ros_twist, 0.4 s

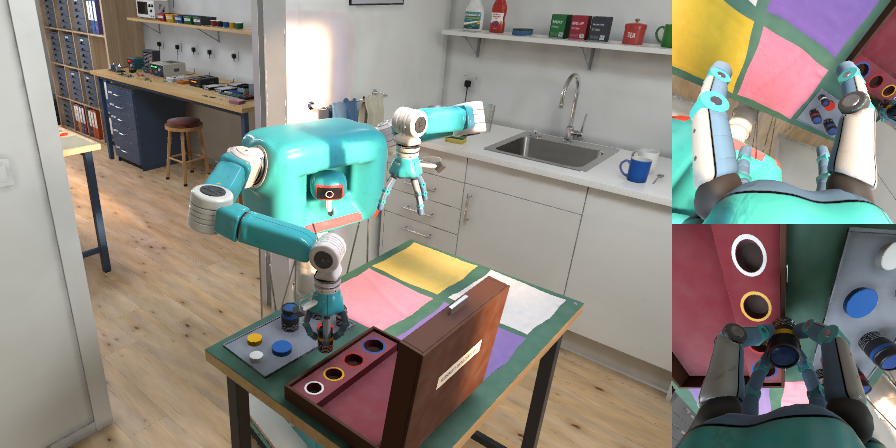R 525 -315 107, -1 0 -100, -84 54 1, 30, tips 0 -22 123, 22 0 123, 0 21 123, -22 0 123. L 390 25 319, 0 0 -100, 100 -9 0, 126, tips 0 73 123, 73 0 123, 0 -73 123, -73 0 123. Base. Camera 1367 -912 847, -74 54 -41, 58 81 2

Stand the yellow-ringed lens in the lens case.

right_twist: {linear: {x: 0.093, y: -0.012, z: -0.046}, angular: {x: 0.00, y: 0.00, z: 0.00}}
right_gripper: {position: 0.015}
right_thumb: {thumb_x: 0.000, thumb_y: 0.000, thumb_z: 0.000}
right_index: {index_x: 0.000, index_y: 0.000, index_z: 0.000}
right_middle: {middle_x: 0.000, middle_y: 0.000, middle_z: 0.000}
right_ring: {ring_x: 0.000, ring_y: 0.000, ring_z: 0.000}
left_twist: {linear: {x: 0.000, y: 0.000, z: 0.000}, angular: {x: 0.00, y: 0.00, z: 0.00}}
left_gripper: {position: 0.126}
left_thumb: {thumb_x: 0.000, thumb_y: 0.000, thumb_z: 0.000}
left_index: {index_x: 0.000, index_y: 0.000, index_z: 0.000}
left_middle: {middle_x: 0.000, middle_y: 0.000, middle_z: 0.000}
left_ring: {ring_x: 0.000, ring_y: 0.000, ring_z: 0.000}
cmd_vel: {linear: {x: 0.000, y: 0.000}, angular: {z: 0.000}}
